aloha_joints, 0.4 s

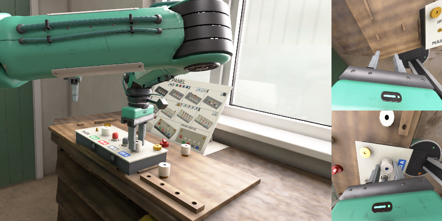R joints 104 44 -113 115 -87 74 -39, 517 -188 868, 0 -1 -100, -95 -31 0, 39. L joints 103 55 -102 114 -83 86 -152, 526 262 937, -1 0 -100, -50 -87 0, 40. Torso joints 556. Base. Camera 40 -778 1145, 69 69 -21, 71 -70 8
[1.802, 0.954, -1.772, 1.988, -1.453, 1.508, -2.650, 0.37, 1.809, 0.760, -1.969, 2.006, -1.515, 1.292, -0.685, 0.36, 0.556, 0.000, 0.000, 0.000]

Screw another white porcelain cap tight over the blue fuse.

[1.801, 0.954, -1.773, 1.988, -1.454, 1.507, -2.650, 0.37, 1.800, 0.764, -1.958, 2.007, -1.521, 1.299, -1.150, 0.21, 0.557, 0.000, 0.000, 0.000]
